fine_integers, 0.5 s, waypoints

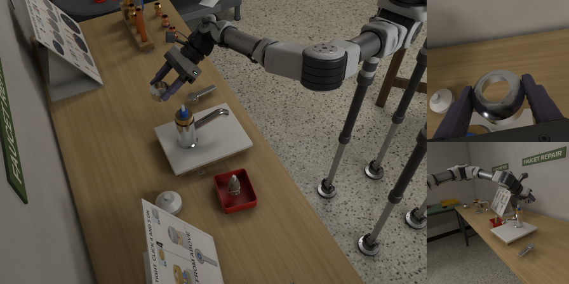R 864 -191 236, 81 9 -58, 11 -99 0, 57. Base. Camera 1055 677 1068, -23 -59 -78, -91 41 -4
86443,-19124,23647,-27367,-1556,-14203,5739,0,0,0

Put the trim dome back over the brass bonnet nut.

82304,-13729,23047,-27750,-437,-14521,4741,-5,5,-2
